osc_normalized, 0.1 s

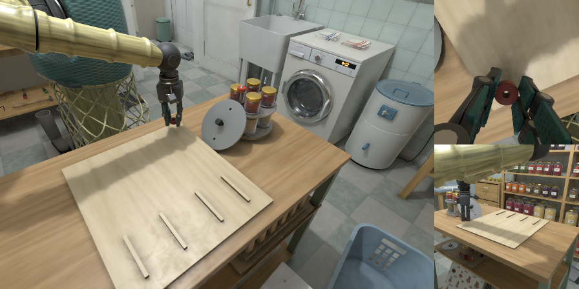R 639 -111 64, 0 0 -100, -85 -53 0, 27. Base. Camera 1171 -624 565, -41 64 -65, 82 57 3

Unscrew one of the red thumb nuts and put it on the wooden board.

[0.001, 0.000, -0.041, 0.000, 0.000, 0.000, 0.66, 0.000, 0.000, 0.000]
